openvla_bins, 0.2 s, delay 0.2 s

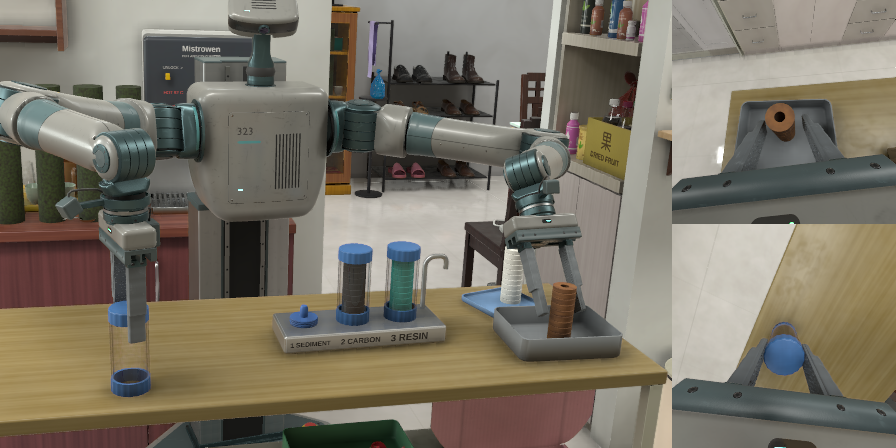R -307 151 1263, -4 96 28, -50 -26 82, 57. L 392 145 1484, 15 93 -32, -95 5 -30, 62. Camera 607, 4 -96 -28

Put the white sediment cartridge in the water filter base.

128 120 126 129 116 125 94 127 121 131 128 128 128 124
